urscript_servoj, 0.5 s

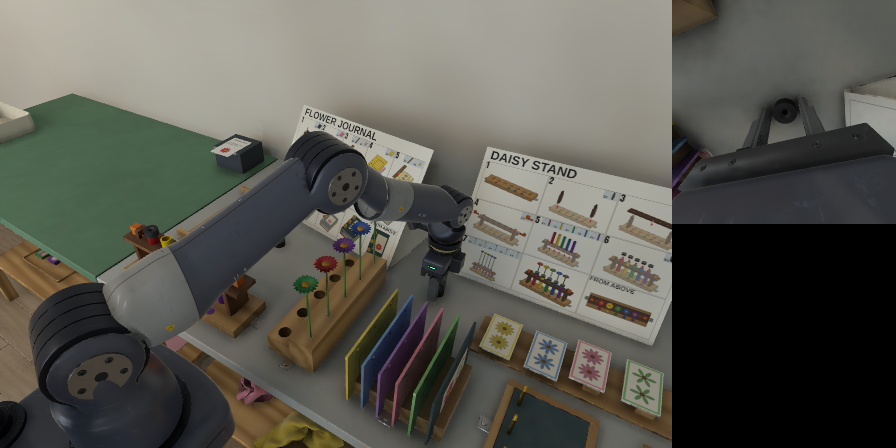R joints 22 77 40 0 63 68, 650 -238 14, 0 0 -100, 100 -1 0, 42. Torso joints 548. Base. Camera -59 -439 727, 67 44 -60, 54 -84 -2
servoj([0.3834, 1.3412, 0.6942, -0.0009, 1.1050, 1.1940])
rq_move(159)
set_torso([0.548])
set_base([0.000, 0.000, 0.0000])

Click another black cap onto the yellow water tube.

servoj([0.3832, 1.3332, 0.6976, -0.0011, 1.1106, 1.1942])
rq_move(207)
